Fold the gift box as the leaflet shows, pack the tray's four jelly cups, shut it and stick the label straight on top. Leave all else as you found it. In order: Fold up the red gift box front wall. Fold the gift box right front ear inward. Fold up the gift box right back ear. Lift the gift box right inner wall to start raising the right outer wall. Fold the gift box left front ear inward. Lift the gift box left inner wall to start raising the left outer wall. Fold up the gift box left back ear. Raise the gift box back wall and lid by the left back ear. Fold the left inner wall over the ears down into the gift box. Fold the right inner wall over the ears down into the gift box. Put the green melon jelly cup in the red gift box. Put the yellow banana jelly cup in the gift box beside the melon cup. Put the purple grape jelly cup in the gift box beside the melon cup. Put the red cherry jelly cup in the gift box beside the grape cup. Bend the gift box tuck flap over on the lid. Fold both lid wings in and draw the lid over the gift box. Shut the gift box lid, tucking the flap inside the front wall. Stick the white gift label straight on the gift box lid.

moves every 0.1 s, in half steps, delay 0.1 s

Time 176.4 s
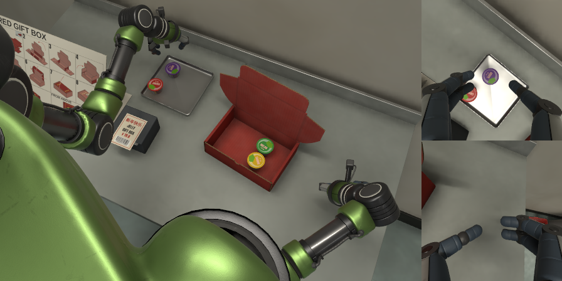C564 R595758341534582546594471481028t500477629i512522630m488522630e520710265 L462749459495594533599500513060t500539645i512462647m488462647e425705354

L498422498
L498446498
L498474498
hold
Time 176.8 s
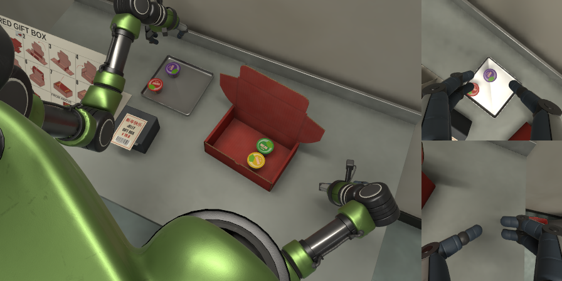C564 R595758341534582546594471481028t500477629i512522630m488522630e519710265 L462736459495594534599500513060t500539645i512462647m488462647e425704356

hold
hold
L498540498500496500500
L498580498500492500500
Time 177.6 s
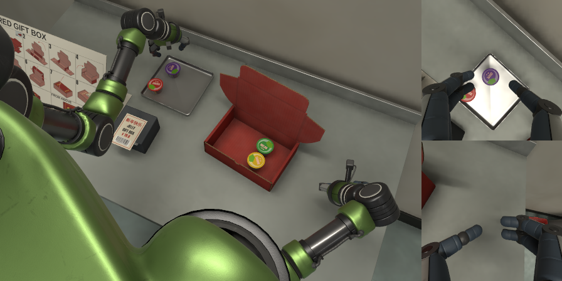C564 R595758341534582546594471481028t500477629i512522630m488522630e519710265 L462755459493594533598500520060t500539645i512462647m488462647e425705354

L496616496502490498500
L496610496502492500500
L498584498
L498552498500498500500
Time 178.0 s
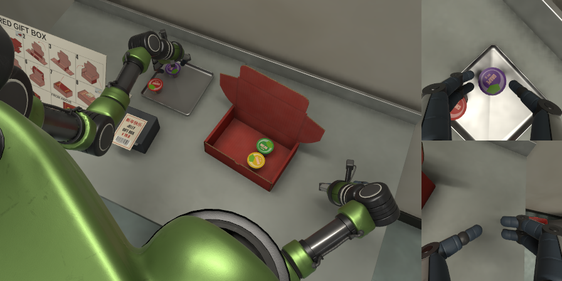C564 R595758341534582546594471481028t500477629i512522630m488522630e520710265 L461776459491594533596500526060t500539645i512462647m488462647e425705354

L498524498
hold
hold
L500498498
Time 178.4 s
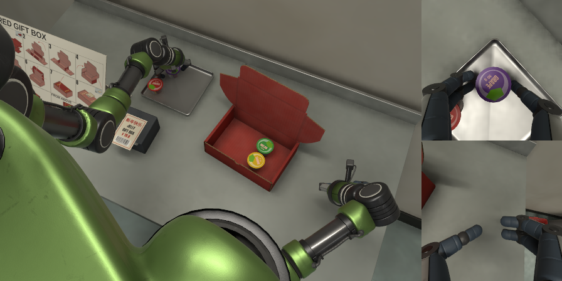C564 R595758341534582546594471481028t500477629i512522630m488522630e520710265 L461781459491594533596500527060t500539645i512462647m488462647e426704356

hold
Lt500496500i500504500m500504500
Lt500495500i500505500m500505500
Lt500495500i500505500m500505500
Lt500495500i500505500m500505500
Lt500495500i500505500m500505500
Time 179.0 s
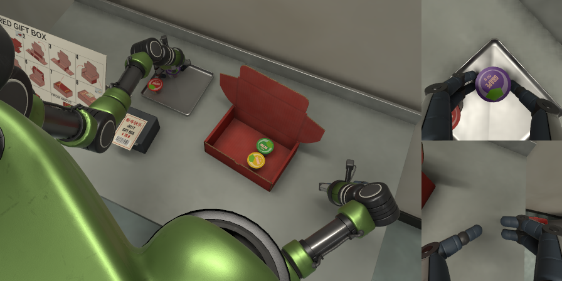C564 R595758341534582546594471481028t500477629i512522630m488522630e519710265 L461781459491594533596500527052t500535645i512466647m488465647e426704356

Lt500495500i500505500m500505500
Lt500501500i500501500m500505500
Lt500501500m500506500
Lt500499500i500501500m500501500
Lt500494499i500504499m500501499
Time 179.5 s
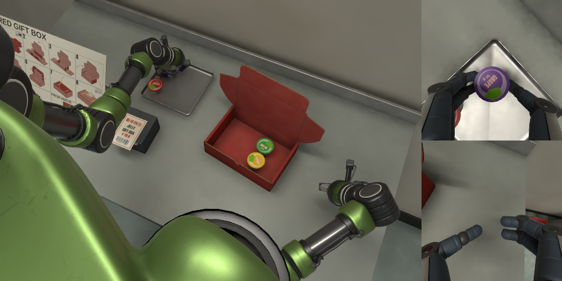C564 R595758341534582546594471481028t500477629i512522630m488522630e519710265 L461781459491594533596500527045t500533645i512469647m488472647e426704356

Lt500490498i500507498m500503498
Lt500490498i500508498m500506498
hold
Lm500506499
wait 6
L498490498
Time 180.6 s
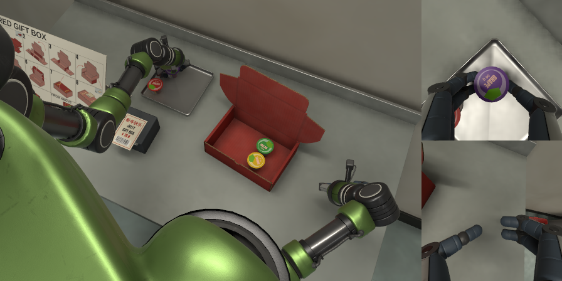C564 R595758341534582546594471481028t500477629i512522630m488522630e519710265 L461781459491594533596500527042t500530645i512470646m488472646e426704356

L502454496
L507416491502502500500
L525408462504512500500
L544422430506522501500
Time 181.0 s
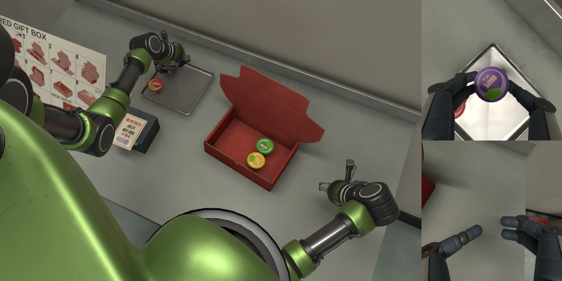C564 R595758341534582546594471481028t500477629i512522630m488522630e519710265 L462772458491594534597500526042t500530645i512470646m488472646e425705353

L559442405506526501500
L563450397506524501500
L564456395504518500500
L564460395504512498500
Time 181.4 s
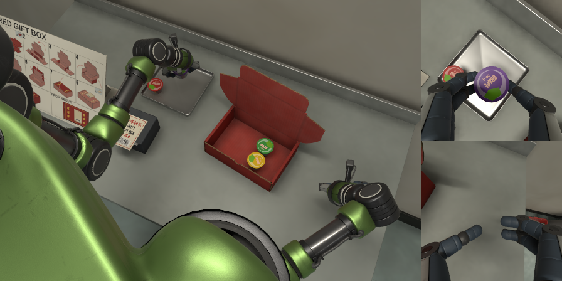C564 R595758341534582546594471481028t500477629i512522630m488522630e519710265 L473761442496592538599499511042t500530645i512470646m488472646e424709340

L564464395
L568468396
L573474400500500498500
L579480403498498496500
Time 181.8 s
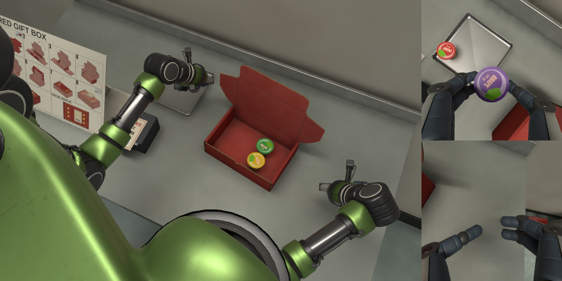C564 R595758341534582546594471481028t500477629i512522630m488522630e520710265 L485754423498592540600499507042t500530645i512470646m488472646e421711329

L586488409
L594496414496498498500
L601502423494502499500
L605508429494506501500
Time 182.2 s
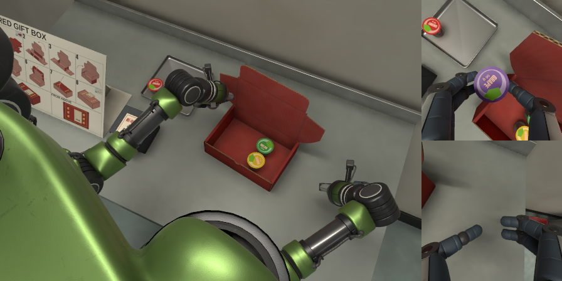C564 R595758341534582546594471481028t500477629i512522630m488522630e520710265 L502753407499592539600498509042t500530645i512470646m488472646e420711325

L606514435494510501500
L606522441494510501500
L582550457496510502500
L553582473496508502500
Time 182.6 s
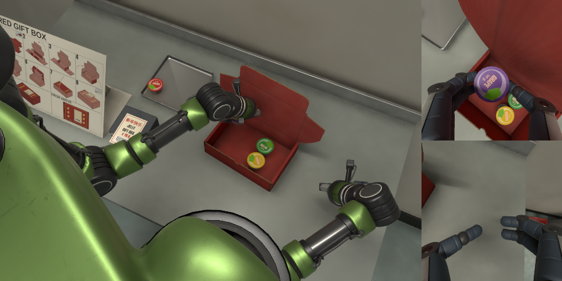C564 R595758341534582546594471481028t500477629i512522630m488522630e520710265 L521756395499593536600500504042t500530645i512470646m488472646e429710329

L523608486
L507616493
L498594498
L496562500
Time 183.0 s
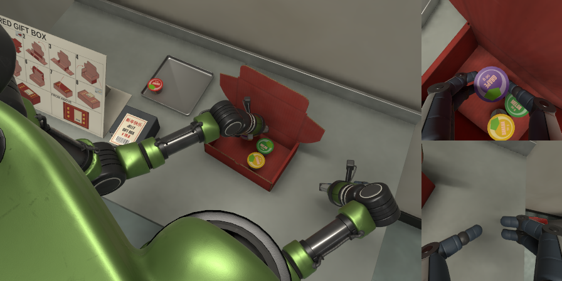C564 R595758341534582546594471481028t500477629i512522630m488522630e520710265 L526775393499594534600501501042t500530645i512470646m488472646e434709331

L496530500
hold
hold
hold
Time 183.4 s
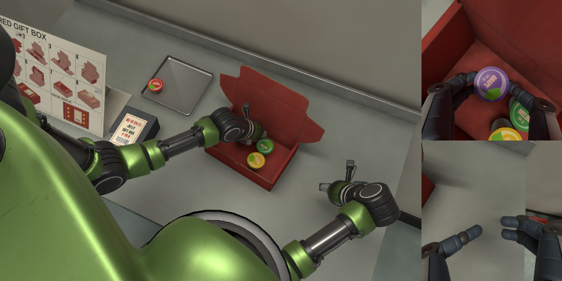C564 R595758341534582546594472481028t500477629i512522630m488522630e520710265 L526781393500594534600500501042t500530645i512470646m488472646e435709332

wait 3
L496498500
hold
hold
L498498500
hold
Lt500494499i500506499m500504500
Lt500498500i500502500m500501500
Lt500501500i500499500m500499500
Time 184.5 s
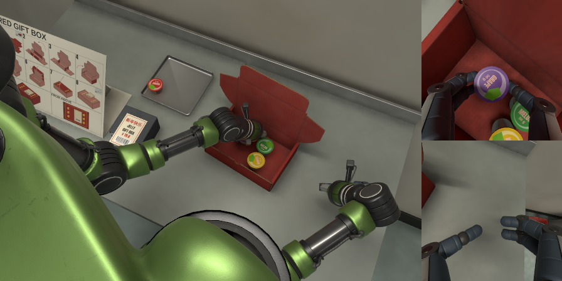C564 R595758341534582546594471481028t500477629i512522630m488522630e520710265 L526781393500594534600500501042t500530645i512470646m488472646e435709332

Lt500502500i500498500m500498500
L498500500t500503500i500497500m500497500
Lt500504500i500496500m500496500
Lt500507500i500494500m500492500
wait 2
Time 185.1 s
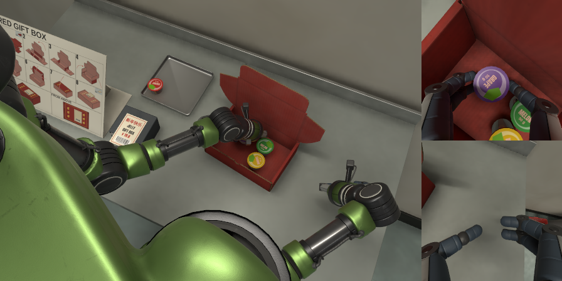C564 R595758341534582546594471481028t500477629i512522630m488522630e520710265 L526781393500594534600500501052t500535645i512465647m488467647e435709332

hold
hold
Lt500501500
L498490498
L498454498
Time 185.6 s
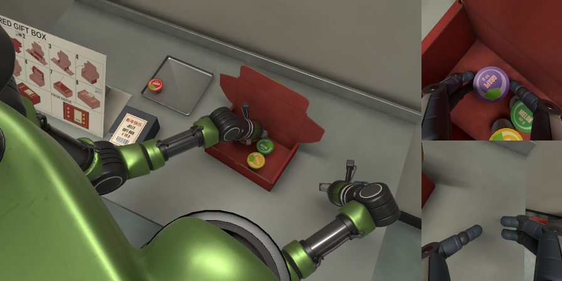C564 R595758341534582546594471481028t500477629i512522630m488522630e520710265 L526781393500594534600500501060t500539645i512462647m488462647e435709332

L496414500
L488390505498498498500
L471392513496494498500
L441420531490486497500
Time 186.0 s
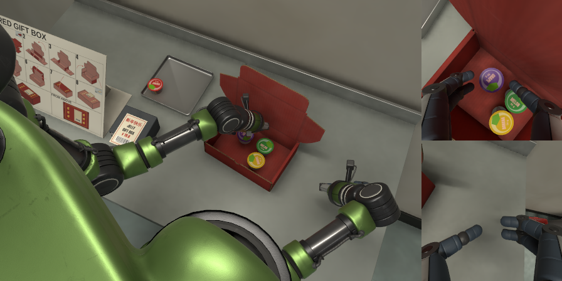C564 R595758341534582546594472481028t500477629i512522630m488522630e520710265 L525767393500594534600499501060t500540645i512462647m488462647e433709331

L414452544484480499500
L395474555480474498500
L389484556482472498500
L389488556484470501500
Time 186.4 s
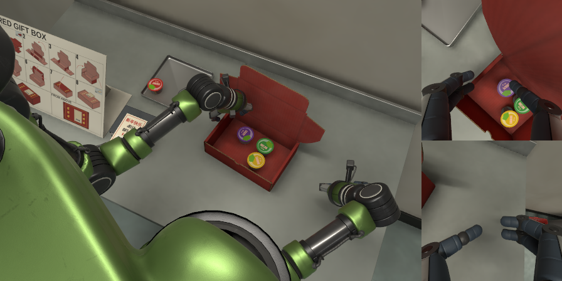C564 R595758341534582546594472481028t500477629i512522630m488522630e520710265 L510758401498597524599498514060t500540645i512462647m488462647e427710330

L389492556484470503500
L390496558486470503500
L390500558486468503500
L392504561488468505500
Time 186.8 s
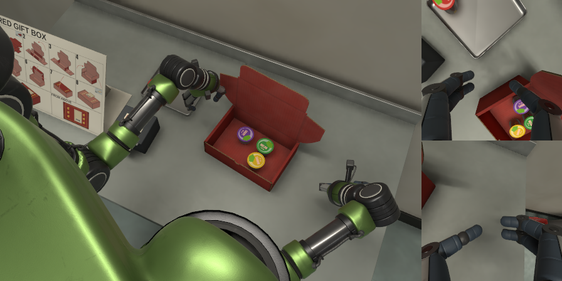C564 R595758341534582546594471481028t500477629i512522630m488522630e520710265 L490757412494599513595501533060t500540645i512462647m488462647e423711330

L394510563488466505500
L396514567490466505500
L397518569490466505500
L399520573488468505500
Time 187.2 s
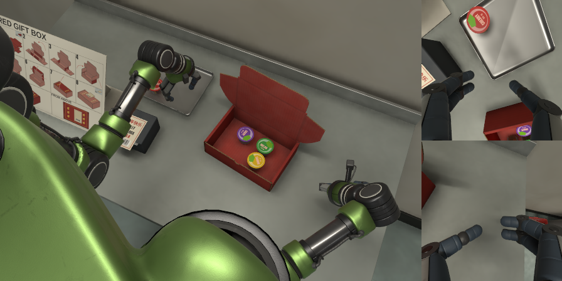C564 R595758341534582546594471481028t500477629i512522630m488522630e520710265 L470759423490599504585506552060t500540645i512462647m488462647e422710334

L403524574488468503500
L407526578486470503500
L415526577488472501500
L441516553492482501500
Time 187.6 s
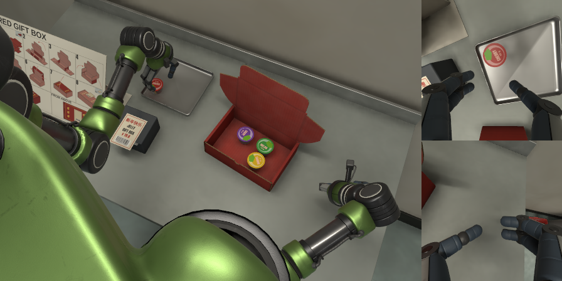C564 R595758341534582546594471481028t500477629i512522630m488522630e520710265 L453764437489599492574513566060t500540645i512462647m488462647e423708344

L472506524
L492500503500498502500
hold
hold
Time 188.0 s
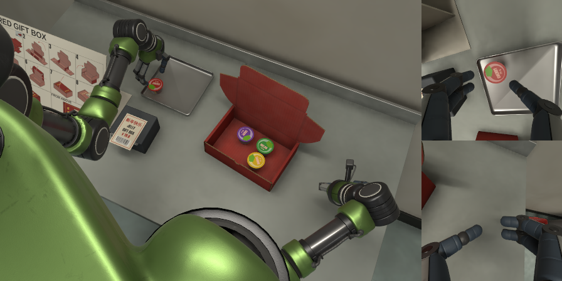C564 R594758341534582546594471481028t500477629i512522630m488522630e519710265 L447765442489599489569516570060t500540645i512462647m488462647e422706351

hold
hold
L502500498
hold
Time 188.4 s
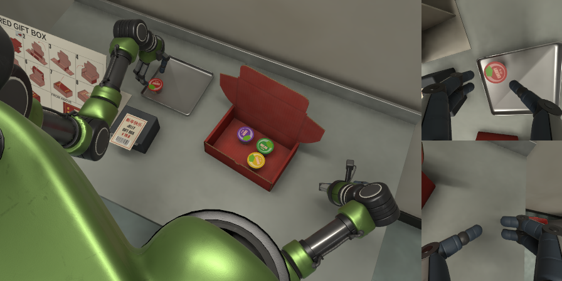C564 R595758341534582546594471481028t500477629i512522630m488522630e520710265 L447765442489599489569516570060t500540645i512462647m488462647e422706351

hold
hold
L500522498
L498546498
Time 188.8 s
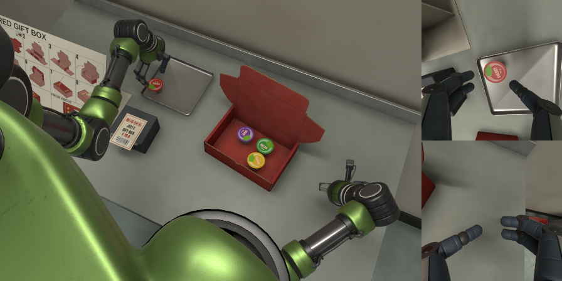C564 R595758341534582546594471481028t500477629i512522630m488522630e520710265 L448765442489599489569516570060t500540645i512462647m488462647e422706351

L498564498500500498500
L498564498
L498554498
L498540498
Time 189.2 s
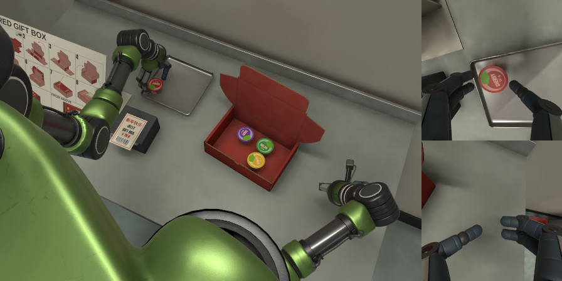C564 R595758341534582546594471481028t500477629i512522630m488522630e520710265 L448777442489599489569515570060t500540645i512462647m488462647e423706352

L498522498
L500508498500500500500
hold
hold
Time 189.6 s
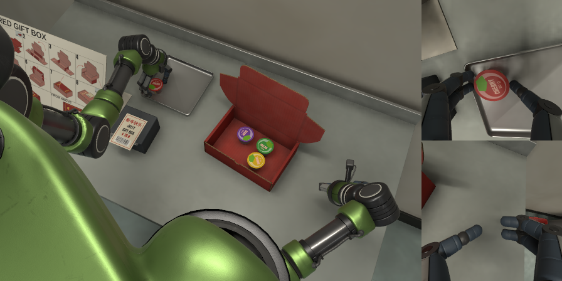C564 R595758341534582546594471481028t500477629i512522630m488522630e520710265 L448781442489599489569515570060t500540645i512462647m488462647e423706352

hold
Lt500495500i500505500m500505500
hold
Lt500495500i500505500m500505500
Lt500495500i500505500m500505500
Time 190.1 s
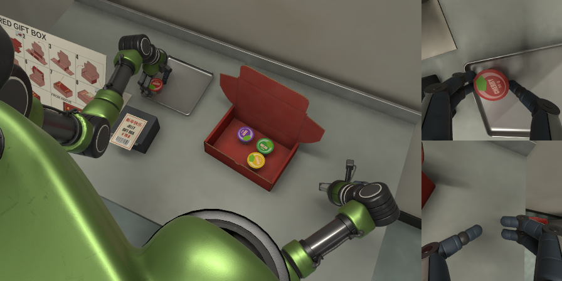C564 R595758341534582546594471481028t500477629i512522630m488522630e520710265 L448781442489599489569515570053t500536645i512465647m488466647e423706353

Lt500495500i500505500m500505500
Lt500495500i500505500m500505500
Lt500499500i500501500m500505500
Lt500501500m500505500
Lt500497499i500503499m500501499
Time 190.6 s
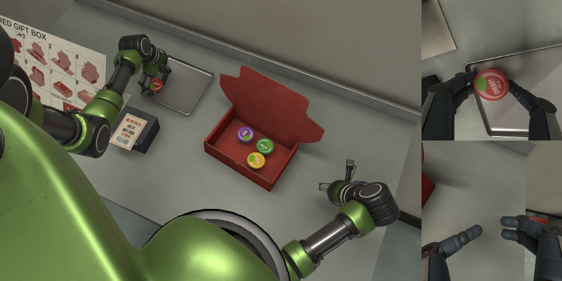C564 R595758341534582546594471481028t500477629i512522630m488522630e520710265 L448781442489599489569515570044t500532645i512469647m488472647e423706353

Lt500493499i500505499m500503499
Lt500489498i500507499m500505499
Li500507499m500506499
Li500508499
Li500508498m500507498
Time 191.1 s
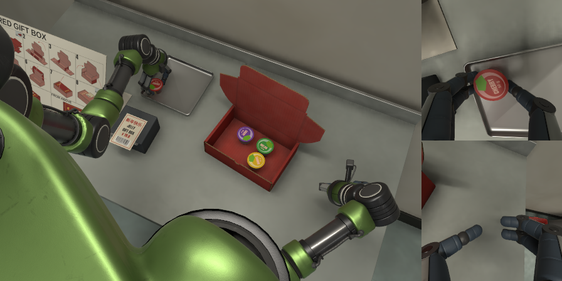C564 R595758341534582546594471481028t500477629i512522630m488522630e520710265 L448781442489599489569515570041t500530645i512470647m488472646e423706353

hold
Lm500506499
hold
hold
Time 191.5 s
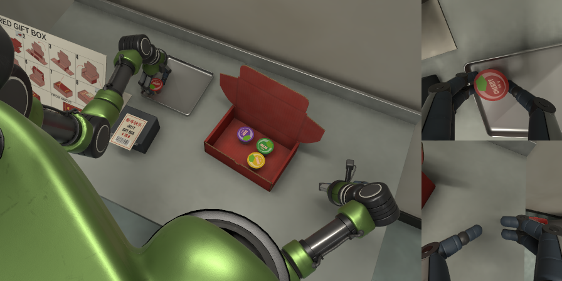C564 R595758341534582546594471481028t500477629i512522630m488522630e520710265 L448781442489599489569515570041t500530645i512470646m488473646e423706353

hold
hold
L500474498
L502430498
L518402484500506500500
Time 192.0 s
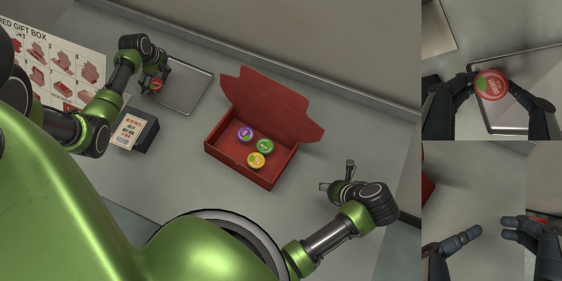C564 R595758341534582546594471481028t500477629i512522630m488522630e520710265 L448778442489599489569515570041t500530645i512470646m488473646e423706352

L542402462500516500500
L566420438500524502500
L581434427500530502500
L587446421498532500500
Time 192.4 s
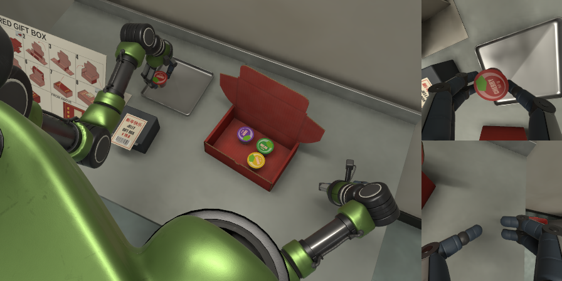C564 R594758341534582546594471481028t500477629i512522630m488522630e520710265 L456762435488599491576515563041t500530645i512470646m488473646e423708347

L590454420498534500500
L592464416498536500500
L594472416500536500500
L594480414498536498500
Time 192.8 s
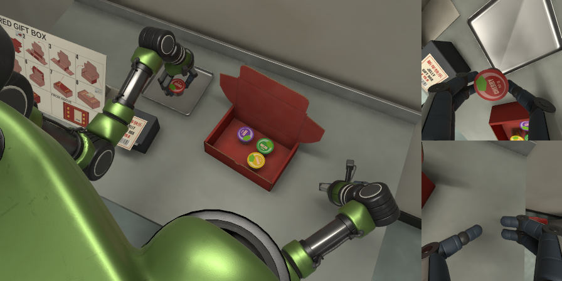C564 R595758341534582546594471481028t500477629i512522630m488522630e520710265 L473754420485599493588516545041t500530645i512470646m488473646e425709341

L594488414498536498500
L594494414498536498500
L596500414500536500500
L596504414500536500500
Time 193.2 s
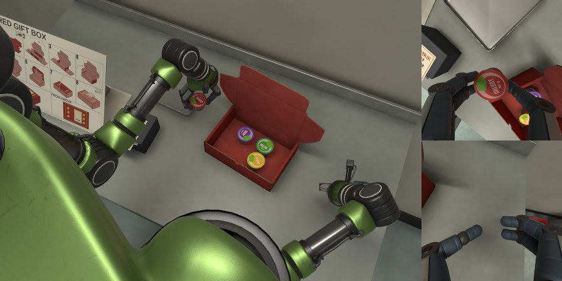C564 R595758341534582546594471481028t500477629i512522630m488522630e520710265 L490752405485599497596516524041t500530645i512470646m488473646e428709337

L596508414498536498500
L594512414498536498500
L594514414498536498500
L579534427500530500500
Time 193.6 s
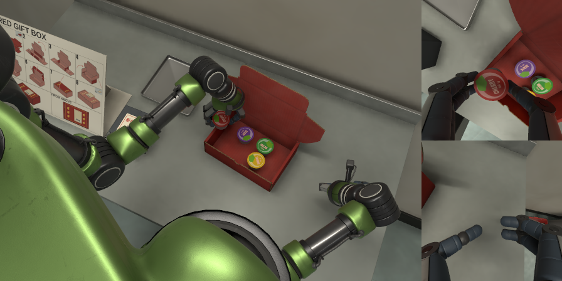C564 R595758341534582546594471481028t500477629i512522630m488522630e520710265 L508754389484599500599516501041t500530645i512470646m488473646e432709335

L555566449500522498500
L529598472
L509616489
L500606496
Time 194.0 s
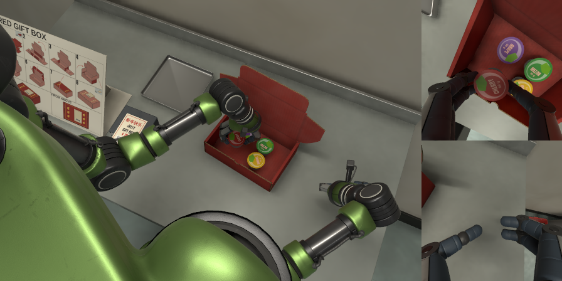C564 R595758341534582546594472481028t500477629i512522630m488522630e520710265 L518767381484599502598516489041t500530645i512470646m488473646e437708335

L496578500
L496546500
hold
L498504500500500500500
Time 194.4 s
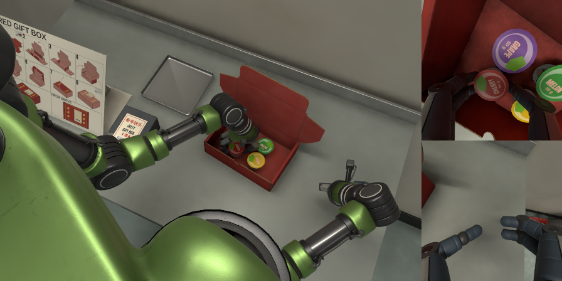C564 R595758341534582546594471481028t500477629i512522630m488522630e520710265 L518781381484599502598516489041t500530645i512470646m488473646e437708335

L498498500
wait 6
Lt500496499i500503499m500503499
Lt500501500i500501500m500501500
Lt500502500i500499500m500498500
Lt500502500i500497500m500497500
Lt500503500i500496500m500496500
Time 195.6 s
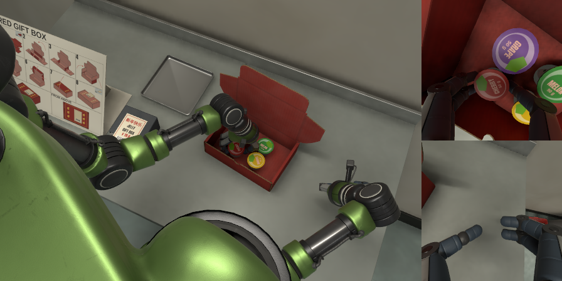C564 R595758341534582546594471481028t500477629i512522630m488522630e520710265 L518781381484599502598516489044t500532645i512469646m488471646e438708335

Lt500507500i500492500m500491500
Li500494500
hold
Li500499500
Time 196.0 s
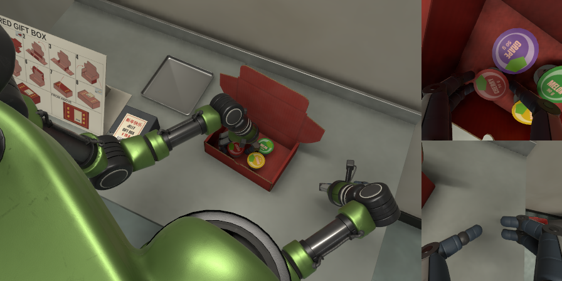C564 R595758341534582546594471481028t500477629i512522630m488522630e520710265 L518781381484599502598516489058t500538645i512463646m488464646e438708335

hold
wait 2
L496476500
L496434500
L498398500
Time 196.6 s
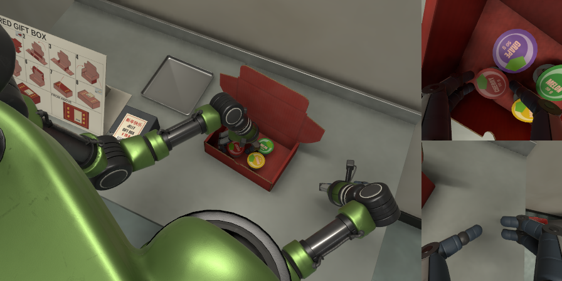C564 R595758341534582546594472481028t500477629i512522630m488522630e520710265 L518779381484599502598516489059t500539645i512462646m488462646e437708335

L498382500
L496402498
L496442498
hold
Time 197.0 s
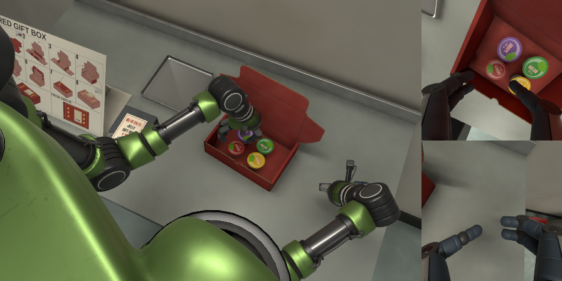C564 R595758341534582546594471481028t500477629i512522630m488522630e520710265 L518760381485599502598515489059t500539645i512462646m488462646e436708334

hold
hold
Rt500500501i500501501m500501501
Rt500494506i500506506m500506506
Rt500477515i500522515m500522515
